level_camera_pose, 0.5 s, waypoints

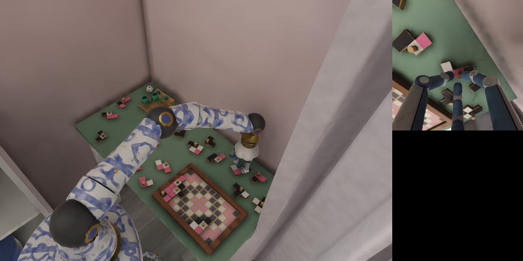R 214 980 637, -1 100 -1, 90 0 -43, 18, tips 0 -17 146, 15 9 146, -14 9 147. Base. Camera 1784, 2 77 64, 100 -3 0
R553745409499600499590500457018t500500500i500500500m500500500 B500500500

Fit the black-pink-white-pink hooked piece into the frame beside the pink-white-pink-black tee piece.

R555747409499600500590500457017
